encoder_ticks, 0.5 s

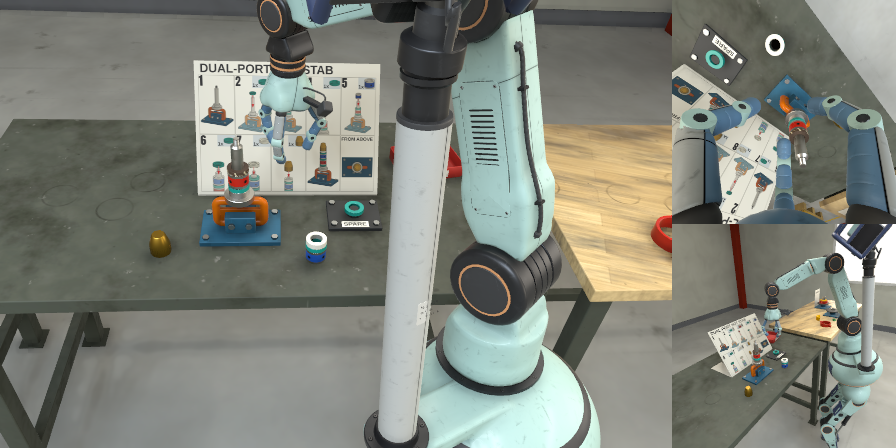R joints -17 9 101 -3 64 -59, 423 129 254, 0 0 -100, 21 98 0, 58, tips 0 -37 146, 32 18 146, -32 18 146. Torso joints 287. Base. Camera -403 528 849, 65 -40 -65, -49 -87 6
1849,2147,3195,2019,2771,1371,58,0,-37,146,32,18,146,-32,18,146,287,0,0,2048

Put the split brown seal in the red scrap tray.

1810,2309,2915,2017,2892,1405,58,0,-37,146,32,19,146,-32,19,146,287,0,0,2048
